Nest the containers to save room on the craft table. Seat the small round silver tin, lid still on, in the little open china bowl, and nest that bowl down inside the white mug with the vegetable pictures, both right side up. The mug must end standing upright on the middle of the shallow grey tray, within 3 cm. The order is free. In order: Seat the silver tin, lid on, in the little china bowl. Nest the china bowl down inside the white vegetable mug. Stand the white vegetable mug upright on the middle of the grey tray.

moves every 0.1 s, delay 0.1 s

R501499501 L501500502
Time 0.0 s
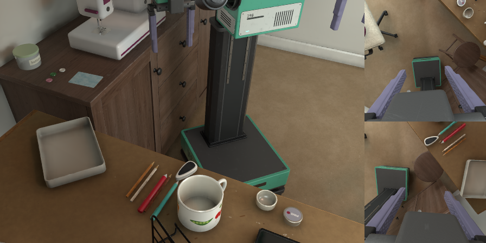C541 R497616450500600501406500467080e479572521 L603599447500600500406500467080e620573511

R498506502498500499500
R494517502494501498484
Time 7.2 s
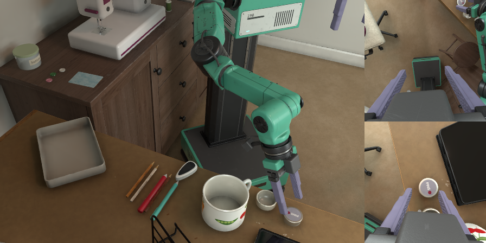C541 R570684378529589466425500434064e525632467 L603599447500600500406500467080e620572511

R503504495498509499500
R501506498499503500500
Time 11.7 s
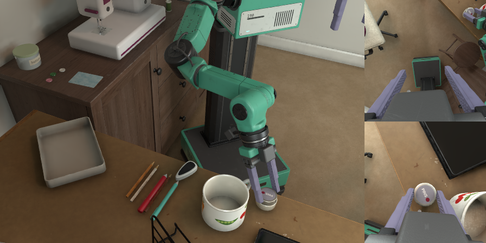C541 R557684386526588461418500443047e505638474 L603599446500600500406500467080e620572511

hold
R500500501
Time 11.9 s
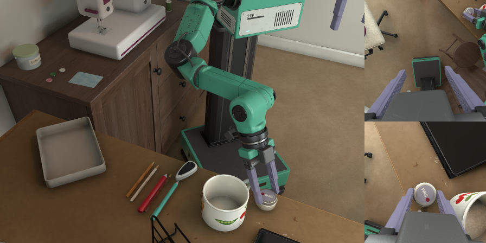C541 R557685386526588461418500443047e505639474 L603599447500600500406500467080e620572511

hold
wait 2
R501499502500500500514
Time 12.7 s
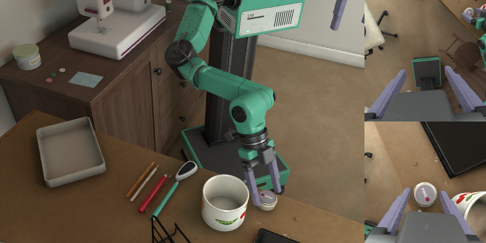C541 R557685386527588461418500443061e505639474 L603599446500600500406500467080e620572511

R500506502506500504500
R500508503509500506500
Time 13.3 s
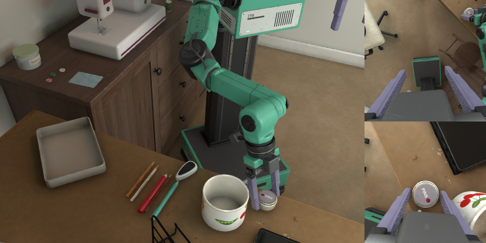C541 R557690387518595475418500443061e515636470 L604599446500600500406500467080e620572511

hold
R500498501500501500460
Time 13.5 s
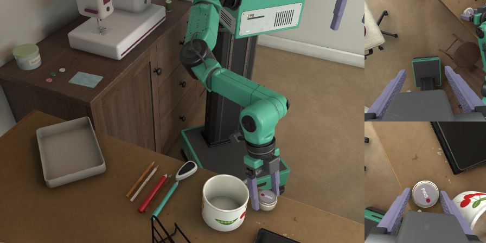C541 R556690387518595475418500443061e515636470 L603599447500600500406500467080e620572511

R500499501500501500460
R501499502500500500460
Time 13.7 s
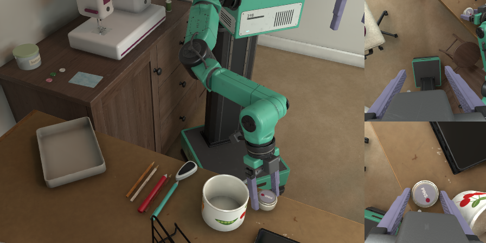C541 R556690387517595475417500444050e515636470 L603599447500600500406500467080e620572511

R501499502500500500490
R500499501500500500490
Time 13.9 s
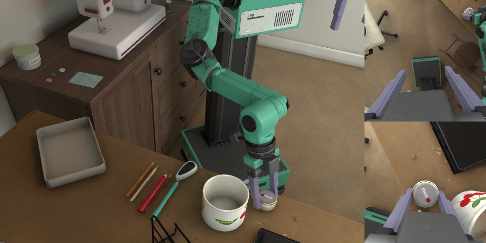C541 R556690387518595475417500444050e515636470 L603599447500600500406500467080e620572511

R500499501500500500490
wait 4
R500488502499502500500
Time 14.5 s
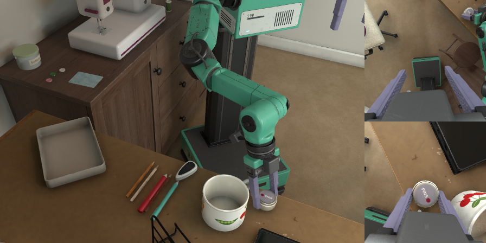C541 R556690387518595475417500444050e515635470 L603599447500600500406500467080e620572511

R500475502499505500500
R501462502500510500500
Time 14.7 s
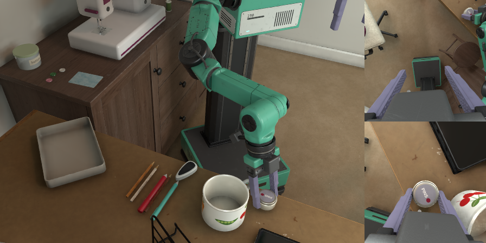C541 R556687387517595474416500445050e514635470 L603599446500600500406500467080e620572511

R499455501500514500500
R492454498500517500500
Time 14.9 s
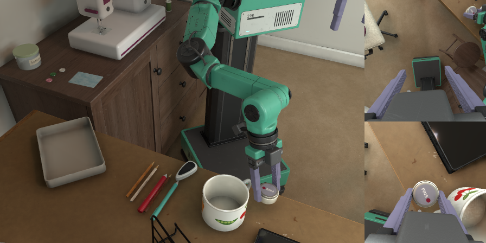C541 R556678387515595472412500453050e514632469 L603599446500600500406500467080e620572511

R482458494501518500500
R469472490501518500500
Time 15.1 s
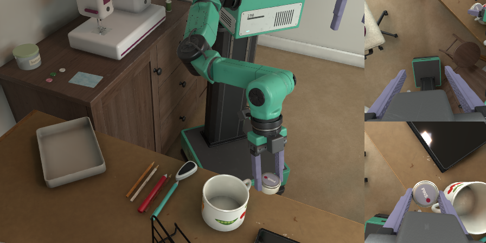C541 R554669386511595471406500465050e515628467 L604599447500600500406500467080e620572511

R459487486500518500500
R456496485499518501500
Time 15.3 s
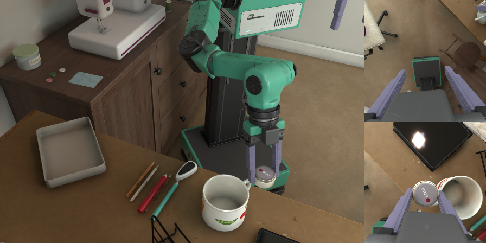C541 R546664383507595470402501478050e514626467 L604599447500600500406500467080e620572511

R459498486499517501500
R469501490500512501500
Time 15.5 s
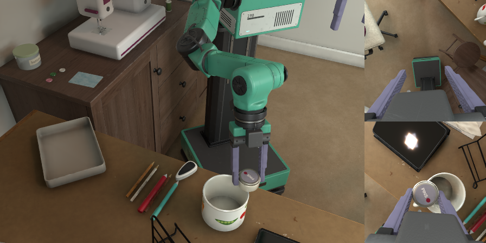C541 R536664379503595469400500492050e514625467 L603599446500600500406500467080e620572511

R480503494500507500500
R491503498
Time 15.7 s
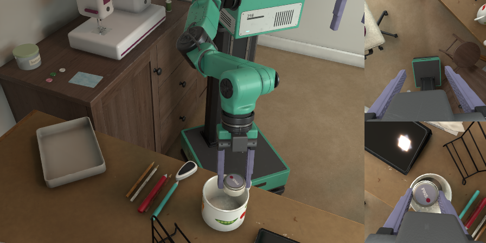C541 R530664377501595470400500499050e515623466 L603599446500600500406500467080e620572511

hold
R500498502499500501500
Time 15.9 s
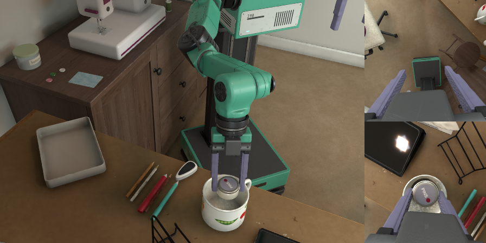C541 R529665376500595470400500501050e515623466 L603599446500600500406500467080e620572511

hold
hold
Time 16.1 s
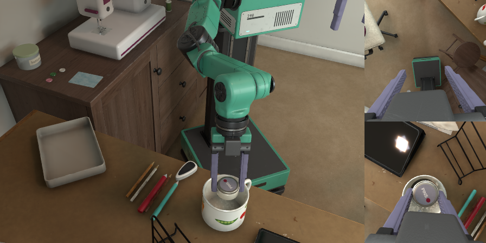C541 R529665376499595469400500501050e514624466 L603599446500600500406500467080e620572511

hold
hold
R501499502
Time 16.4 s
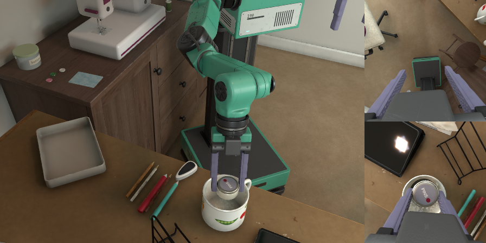C541 R529665376499595469400500501050e514624466 L603599446500600500406500467080e620572511

R502499503
hold
hold
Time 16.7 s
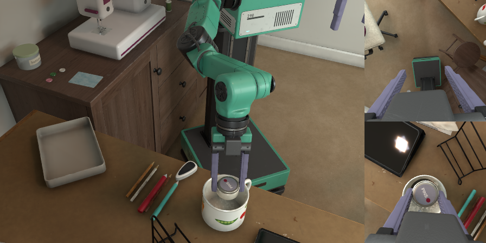C541 R529665377499595469400500501050e514624467 L603599446500600500406500467080e620572511

hold
R500512501e499502501
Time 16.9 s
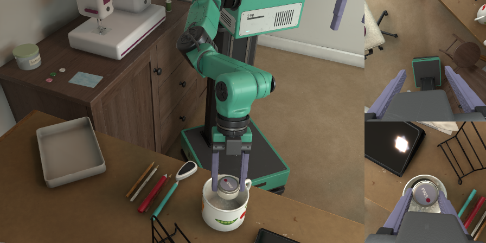C541 R529665377499595469400500501050e514624467 L603599446500600500406500467080e620572511

R499527501
R499538501
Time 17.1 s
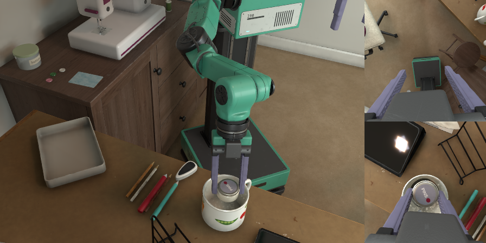C541 R529671377499595469400500501050e513626467 L603599447500600500406500467080e620573511

R500542501
R500536502
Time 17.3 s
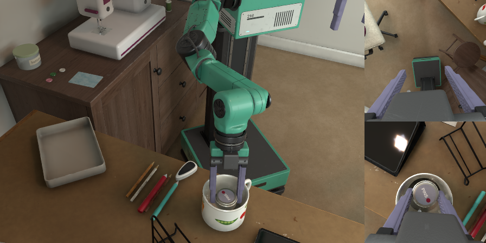C541 R529681376499595469400500501050e514629468 L603599446500600500406500467080e620573511

R500525502
R500514502
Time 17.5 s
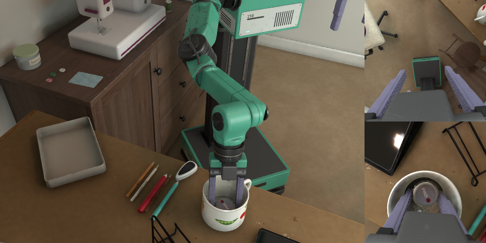C541 R528687376500595469400500501050e515631468 L603599446500600500406500467080e620573511

R500506502
R501501502
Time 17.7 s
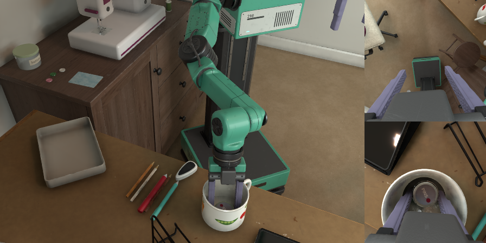C541 R528688376500595469400500501050e515632468 L603599447500600500406500467080e620573511

hold
hold
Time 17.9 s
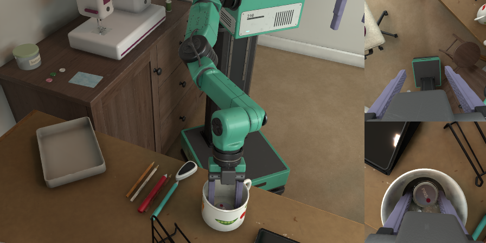C541 R528688376499595469400500501050e515632468 L603599447500600500406500467080e620573511

R501500502500500500510
R501500502500500500508
hold
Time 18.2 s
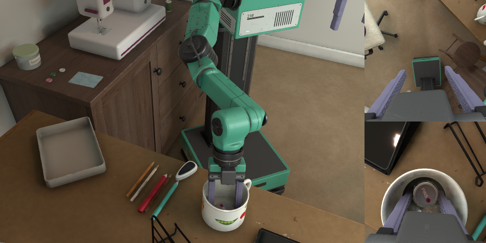C541 R528688376500595469400500501052e515632468 L603599447500600500406500467080e620573511

hold
R500497502
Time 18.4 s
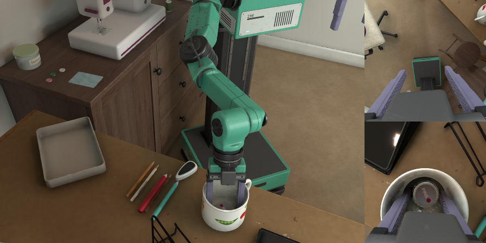C541 R529689376499595469400500501058e515632468 L603599446500600500406500467080e620573511

R500485502
R500471502
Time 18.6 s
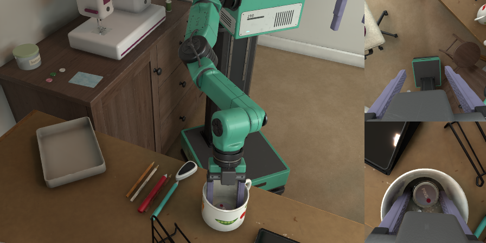C541 R529687376500595469400500501058e515632468 L603599446500600500406500467080e620573511

R500457502
R498450503
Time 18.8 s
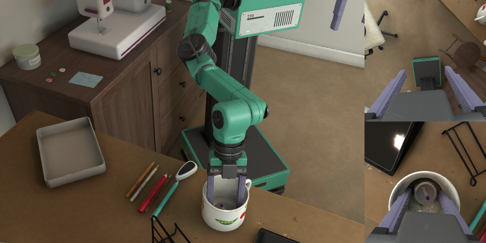C541 R528678376500595469400500501058e514629468 L603599446500600500406500467080e620573511

R486458507501503500500
R472472510503506500476
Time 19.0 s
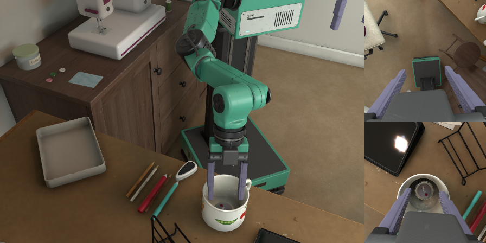C541 R526668377499595469400500503058e512626467 L604599447500600500406500467080e620573511

R470491510503506500500
R477505508502504500500
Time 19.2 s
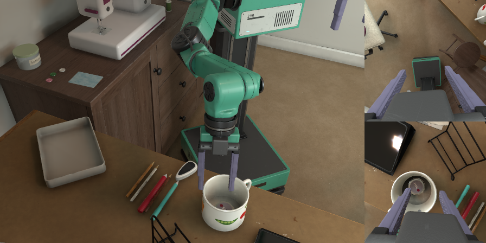C541 R519666379498596472400500507053e509625468 L603599447500600500406500467080e620573511

R488507505501502500500
R497502503
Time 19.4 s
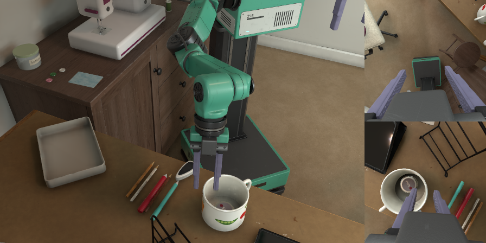C541 R516668380497596473400500509034e507626469 L603599446500600500406500467080e620573511

hold
R501499502
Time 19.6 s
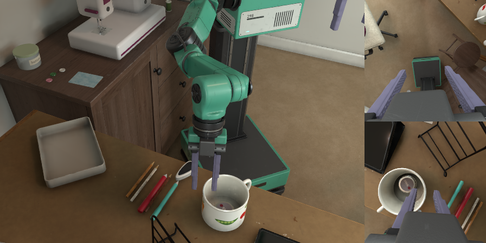C541 R516668380497596473400500509034e507626469 L603599446500600500406500467080e620573511

hold
hold
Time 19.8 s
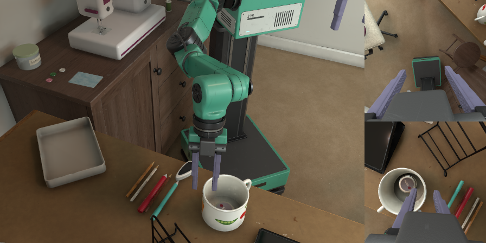C541 R516668380497596473400500509034e507626469 L603599447500600500406500467080e620573511

hold
hold
R501510502e499501501
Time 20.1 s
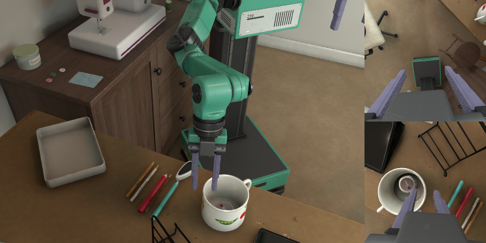C541 R516668380497596473400500509034e507626469 L603599446500600500406500467080e620573511

R501522502
R500524502
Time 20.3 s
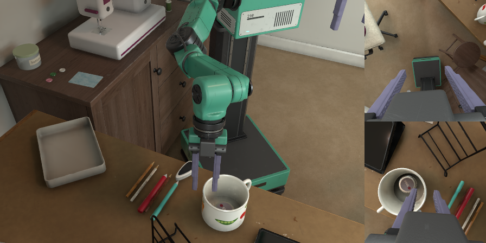C541 R516671380497596473400500509034e506627469 L603599447500600500406500467080e620572511

R500520502
R500513502
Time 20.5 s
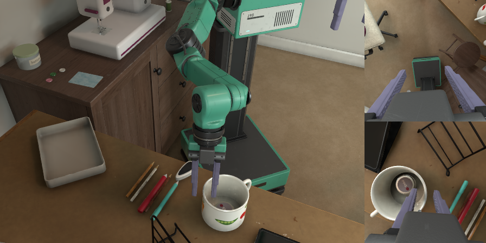C541 R516677380497596473400500509034e506629470 L603599446500600500406500467080e620572511

R501506502
R501501502
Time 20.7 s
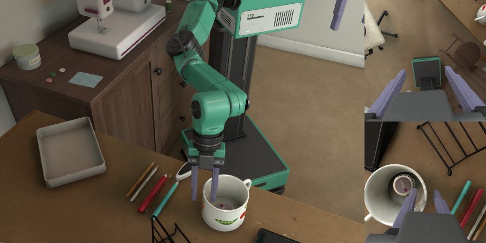C541 R516679380497596473400500509034e506629470 L603599446500600500406500467080e620572511

hold
R500498502500500500466
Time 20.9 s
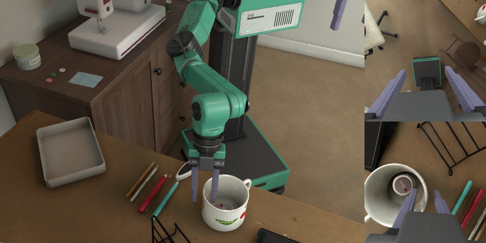C541 R516680380497596473400500509034e506629470 L603599447500600500406500467080e620572511

hold
hold
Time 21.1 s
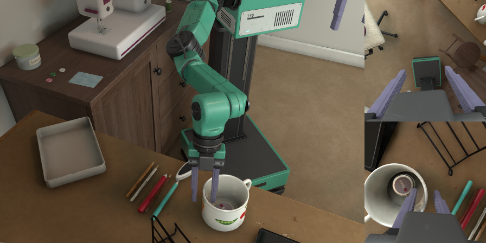C541 R516680380497596473400500509019e506629470 L603599446500600500406500467080e620572511

hold
hold
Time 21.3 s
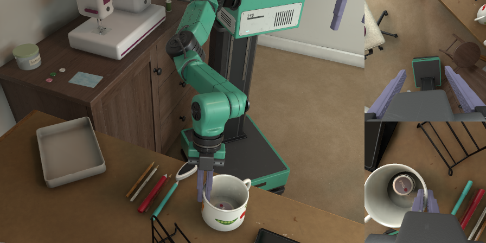C541 R516680380498596473400500509007e506629470 L603599446500600500406500467080e620572511

hold
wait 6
R500488502500501500500
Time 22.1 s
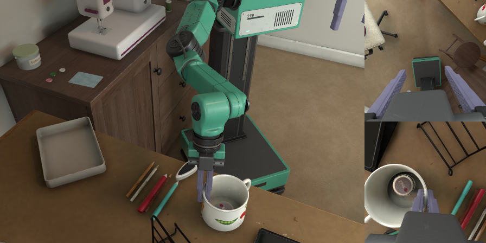C541 R516680380498596473400500509007e506629470 L603599446500600500406500467080e620572511

R498478503500502500500
R492468506499505500500
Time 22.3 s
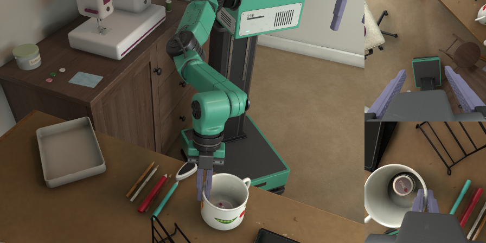C541 R515676380497596473401499511007e506628470 L603599446500600500406500467080e620572511

R483464513499508500500
R470472520499509499500
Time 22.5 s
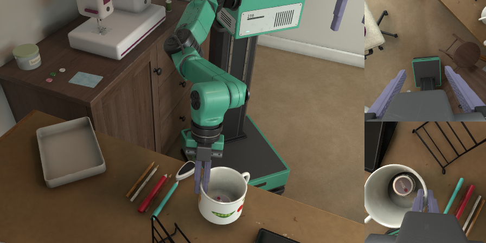C541 R512669382494596473401499517007e503627471 L603599446500600500406500467080e620572511

R460486526499510499500
R455495528500511499500
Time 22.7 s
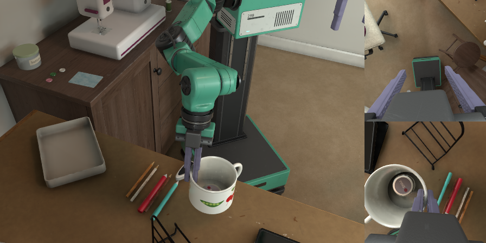C541 R503666388492596473403499524007e495627475 L603599446500600500406500467080e620572511

R454497528500511499500e465495524
R455498528500511499500e466491527
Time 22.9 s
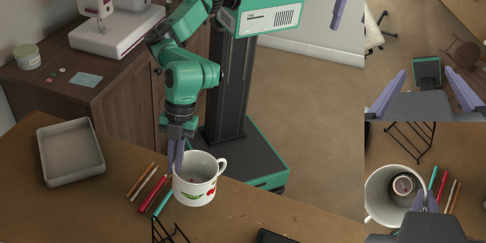C541 R493666393491596474405499531007e487627481 L603599446500600500406500467080e620572511

R455497529500511499500
R455497529500511499500
